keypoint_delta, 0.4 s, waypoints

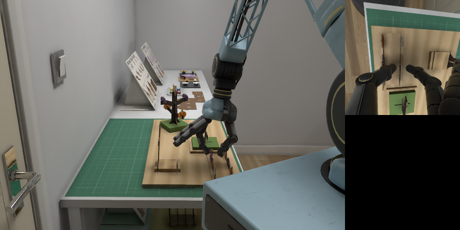R 138 457 986, -13 98 -14, -99 -13 3, 23, tips 0 -27 176, 30 125 157, 0 19 178, -30 125 157. Camera 538, 0 32 95, 100 0 0

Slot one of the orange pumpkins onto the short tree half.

R500508500492499500510501500t500505500i500500499m500495500r500500499
